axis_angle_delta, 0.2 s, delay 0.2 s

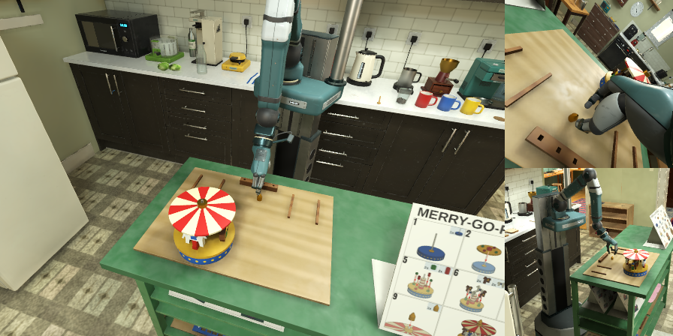R 449 166 965, 0 0 -100, 93 36 0, 16, tips 15 24 125, 16 68 126, 6 43 74. Base. Camera 1016 509 1543, -67 -44 -60, -58 81 5

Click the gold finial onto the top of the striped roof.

position: -0.1 0.0 -0.4; rotation: -0.68 -0.34 -0.64 0.1; gripper: 1.6; thumb: 0.0 0.0 -0.1; index: 0.0 0.1 0.0; middle: 0.0 0.0 0.0
